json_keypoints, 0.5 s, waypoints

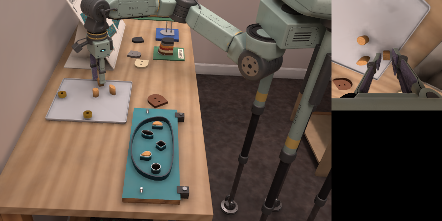R 753 -115 41, 0 0 -100, 35 -94 0, 28. Base. Camera 740 935 687, -17 -78 -60, -98 17 6
{"arm": {"points": [753.4, -115.7, 160.9, 745.0, -92.8, 41.0, 761.6, -137.5, 40.8]}, "base": [0.0, 0.0, 0.000]}

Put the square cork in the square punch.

{"arm": {"points": [753.4, -116.0, 161.2, 747.8, -101.1, 41.3, 758.5, -129.8, 41.2]}, "base": [-0.2, -0.1, 0.000]}
